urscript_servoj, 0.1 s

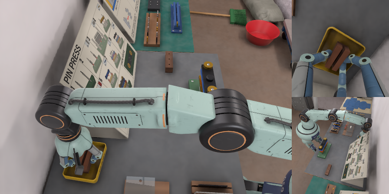R joints -17 60 26 -3 82 3, 648 206 28, 1 1 -100, 97 25 1, 23, tips 0 -32 146, 6 11 141, -6 11 141. Torso joints 155. Base. Camera 356 408 689, 25 -58 -78, -92 -39 0
servoj([-0.3013, 1.0557, 0.4543, -0.0536, 1.4361, 0.0532])
rq_move(214)
set_thumb([0.000, -0.032, 0.146])
set_index([0.006, 0.011, 0.141])
set_middle([-0.006, 0.011, 0.141])
set_torso([0.155])
set_base([0.000, 0.000, 0.0000])

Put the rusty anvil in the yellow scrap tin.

servoj([-0.3014, 1.0561, 0.4610, -0.0546, 1.4287, 0.0540])
rq_move(212)
set_thumb([0.000, -0.034, 0.146])
set_index([0.008, 0.012, 0.141])
set_middle([-0.008, 0.012, 0.141])
